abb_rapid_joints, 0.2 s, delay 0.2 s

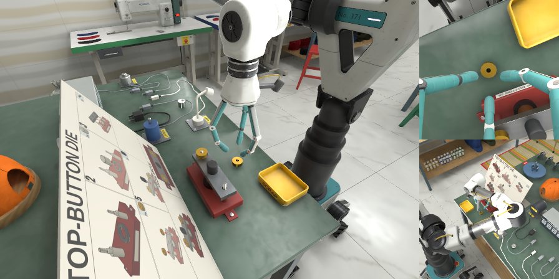R joints 116 29 -104 130 99 -76 64, 448 -6 68, 0 0 -100, 82 57 1, 37, tips 0 -25 200, 22 12 200, -21 13 199. Torso joints 247. Base. Camera 712 308 444, -38 -65 -65, -85 52 -2
MoveAbsJ [116.0,29.1,-103.7,130.4,99.1,-76.4,63.6], vmax, fine, tool0;
g_MoveTo 37.5;
Set_thumb [0.0,-25.3,199.8];
Set_index [21.8,12.4,199.8];
Set_middle [-21.5,12.8,199.2];
Set_torso [247.3];
Set_base [0.0,0.0,0.0];

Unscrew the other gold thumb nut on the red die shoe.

MoveAbsJ [122.7,28.6,-105.0,121.8,107.4,-76.8,113.3], vmax, fine, tool0;
Set_thumb [0.0,-25.2,199.9];
Set_index [21.7,12.3,199.9];
Set_middle [-21.9,12.0,199.2];
Set_base [-0.1,0.0,0.0];
